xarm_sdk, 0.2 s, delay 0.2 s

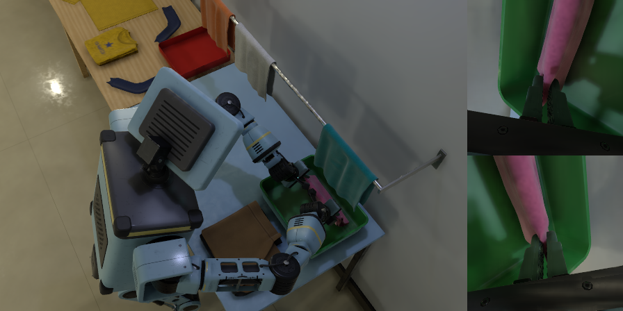R 685 -76 103, 62 16 -77, 74 20 64, 6. L 634 114 101, 62 15 -77, -75 -18 -63, 8. Base. Camera 103 -732 1730, 14 53 -84, 96 -27 -1
right.set_servo_cartesian([684.7, -76.0, 103.2, 140.5, 0.1, 105.0])
right.set_gripper_position(50)
left.set_servo_cartesian([634.3, 114.3, 100.6, -140.7, 0.0, -76.2])
left.set_gripper_position(60)
base.move(0.0, 0.0, 0.0)

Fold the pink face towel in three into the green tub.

right.set_servo_cartesian([661.2, -81.8, 80.5, 146.9, -0.1, 105.0])
right.set_gripper_position(41)
left.set_servo_cartesian([610.0, 108.2, 78.0, -147.2, 0.1, -76.2])
left.set_gripper_position(43)
